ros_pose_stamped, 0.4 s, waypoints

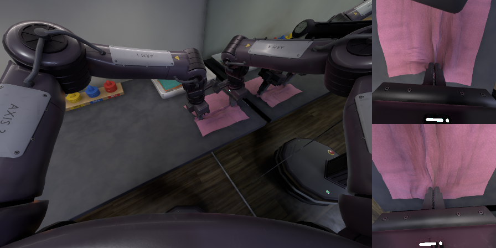R 628 -231 17, 9 -19 -98, 89 46 -1, 2. L 542 -63 17, 10 -19 -98, -89 -46 0, 2. Base. Head 0 52. Camera 132 -1 492, 61 0 -79, 0 -100 0
right_pose: {position: {x: 0.6276, y: -0.2306, z: 0.0166}, orientation: {x: 0.518, y: 0.849, z: -0.057, w: 0.089}}
right_gripper: {position: 0.0021}
left_pose: {position: {x: 0.5420, y: -0.0635, z: 0.0165}, orientation: {x: 0.849, y: -0.518, z: 0.091, w: 0.056}}
left_gripper: {position: 0.0021}
base: {forward: 0.0000, left: 0.0000, turn_left: 0.000}
head: {pan: 0.001, tilt: 0.909}

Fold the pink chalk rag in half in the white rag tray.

right_pose: {position: {x: 0.6271, y: -0.2288, z: 0.0414}, orientation: {x: 0.518, y: 0.849, z: -0.058, w: 0.090}}
right_gripper: {position: 0.0013}
left_pose: {position: {x: 0.5403, y: -0.0609, z: 0.0422}, orientation: {x: 0.849, y: -0.518, z: 0.090, w: 0.055}}
left_gripper: {position: 0.0000}
head: {pan: -0.001, tilt: 0.908}
